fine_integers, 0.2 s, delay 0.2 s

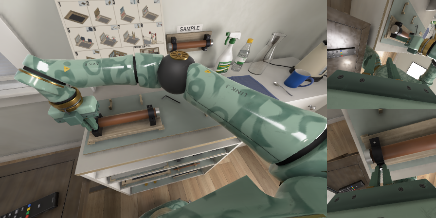R 470 134 85, 0 -2 -100, -12 -99 2, 8. L 418 326 184, 0 -62 -79, 0 -79 62, 30. Base. Head -20 49. Camera 171 -26 444, 61 -22 -76, -34 -94 0
46973,13432,8528,31149,-1924,89,847,41767,32639,18422,24780,-13,-48,3019,0,0,0,-3518,8620

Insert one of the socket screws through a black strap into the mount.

46977,13453,7626,31104,-1920,126,49,41773,32593,18437,24782,-14,-49,3019,-3,-9,-2,-3515,8620
